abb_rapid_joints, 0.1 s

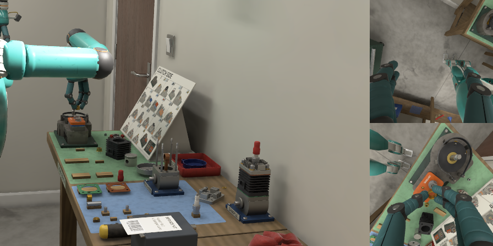R joints 90 27 -62 90 85 -99 59, 432 21 141, 1 0 -100, 94 35 1, 8, tips 0 -14 146, 12 10 146, -12 12 147. L joints 19 124 2 111 -54 91 -65, 308 407 303, 0 0 -100, 0 -100 0, 126, tips 0 75 145, 12 -74 147, -12 -74 147. Torso joints 487. Base. Camera -516 -1712 544, 63 75 -22, 77 -63 6
T_ROB_R: MoveAbsJ [89.7,27.3,-62.5,90.1,85.1,-99.1,58.9], vmax, fine, tool0;
T_ROB_R: g_MoveTo 7.6;
T_ROB_R: Set_thumb [0.0,-13.9,145.6];
T_ROB_R: Set_index [11.5,9.6,146.4];
T_ROB_R: Set_middle [-11.5,12.1,147.3];
T_ROB_L: MoveAbsJ [19.2,123.9,2.3,111.4,-53.5,90.8,-65.5], vmax, fine, tool0;
T_ROB_L: g_MoveTo 126.1;
T_ROB_L: Set_thumb [0.0,75.1,145.4];
T_ROB_L: Set_index [11.5,-74.1,146.5];
T_ROB_L: Set_middle [-11.5,-74.1,146.5];
Set_torso [486.6];
Set_base [0.0,0.0,0.0];

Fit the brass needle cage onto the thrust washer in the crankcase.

T_ROB_R: MoveAbsJ [94.2,19.1,-63.2,76.3,84.0,-98.2,45.4], vmax, fine, tool0;
T_ROB_R: g_MoveTo 0.0;
T_ROB_R: Set_thumb [0.0,-0.4,140.0];
T_ROB_R: Set_index [11.5,1.9,143.1];
T_ROB_R: Set_middle [-11.5,-0.7,142.3];
T_ROB_L: MoveAbsJ [19.3,123.9,2.2,111.4,-53.5,90.8,-65.4], vmax, fine, tool0;
Set_base [-0.2,0.0,0.0];
